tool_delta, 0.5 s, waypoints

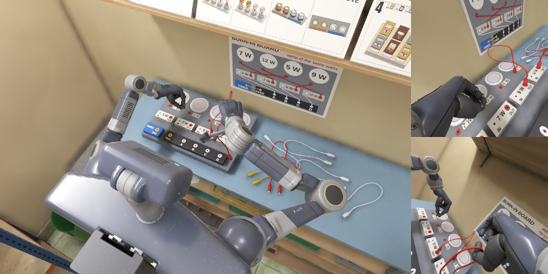R -18 921 691, -7 89 45, -13 -45 88, 4, tips 18 33 106, 18 60 107, 6 43 72, -10 40 64, -21 39 58. L -208 1076 871, 26 95 -19, -77 8 -63, 0, tips 15 -44 124, 24 -50 125, 6 -50 125, -10 -40 63, -21 -39 57. Base. Camera 1202, -8 83 55, 100 9 0

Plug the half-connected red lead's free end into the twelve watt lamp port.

R500500500500500500504t499497502i500502501m500501503r500500502l500499501 Lt501489496i498506498m500505497r500500495l500499496 B500499500
